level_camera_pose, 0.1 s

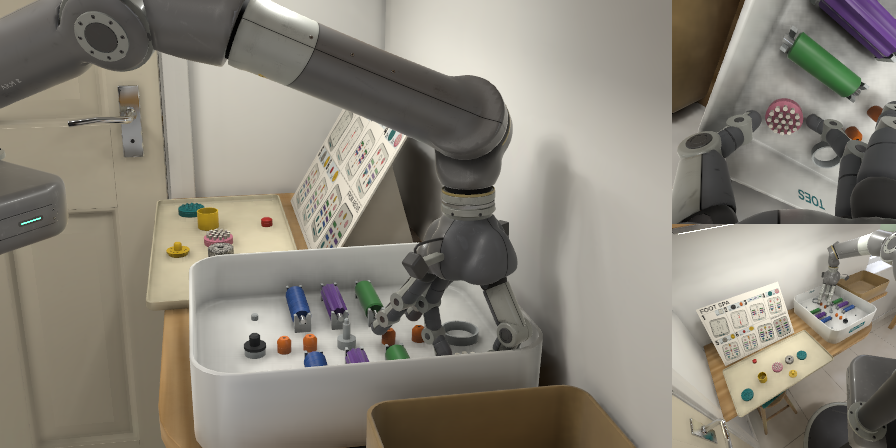R 157 476 867, 5 100 -5, -64 7 77, 58, tips 0 -42 176, 30 122 160, 0 40 178, -30 122 159. Base. Camera 539, 0 34 94, 100 0 0
R539619467505600495436507577058t500500500i500500500m500500500r500500500 B500500500

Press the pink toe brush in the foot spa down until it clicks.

R539618467505600495436507577059i500502498r500503498
